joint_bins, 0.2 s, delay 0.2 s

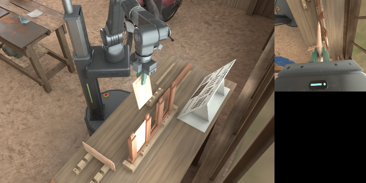R joints 65 34 46 -6 95 69, 226 -566 1293, -7 -11 -99, 71 -70 3, 14. Torso joints 534. Base. Camera 193 -1266 2072, 1 63 -77, 100 -4 -1

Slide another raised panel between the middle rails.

120 130 130 120 124 129 0 128 128 128 128
